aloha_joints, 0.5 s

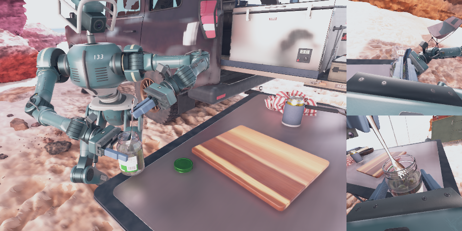R joints 63 -11 -73 52 -75 20 -50, 543 297 97, 26 94 -21, 96 -27 -1, 80. L joints 111 83 -110 99 147 -42 118, 518 318 213, 57 -73 -39, -79 -61 0, 8. Torso joints 237. Camera 1089 481 464, -91 -8 -41, -7 100 -4
[1.937, 1.444, -1.927, 1.735, 2.570, -0.728, 2.054, 0.08, 1.105, -0.197, -1.266, 0.915, -1.312, 0.342, -0.871, 0.73, 0.237]

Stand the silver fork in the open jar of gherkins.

[1.848, 1.443, -1.935, 1.735, 2.636, -0.675, 1.933, 0.00, 1.106, -0.194, -1.267, 0.921, -1.313, 0.339, -0.868, 0.64, 0.237]
